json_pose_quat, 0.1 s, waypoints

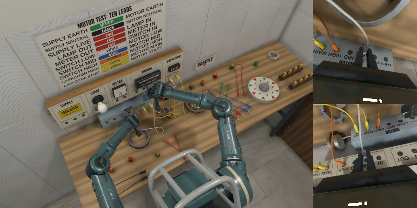R 675 -161 194, 57 1 -82, -2 100 0, 11. L 656 1 64, 57 1 -82, -2 100 0, 12. Base. Camera -61 175 1288, 50 -26 -83, -48 -88 -1
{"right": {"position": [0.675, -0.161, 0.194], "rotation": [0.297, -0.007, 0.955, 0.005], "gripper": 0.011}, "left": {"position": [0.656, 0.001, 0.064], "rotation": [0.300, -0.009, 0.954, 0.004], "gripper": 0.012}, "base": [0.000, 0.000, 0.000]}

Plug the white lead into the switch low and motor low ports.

{"right": {"position": [0.679, -0.162, 0.194], "rotation": [0.298, -0.005, 0.954, 0.003], "gripper": 0.000}, "left": {"position": [0.658, 0.001, 0.063], "gripper": 0.000}}
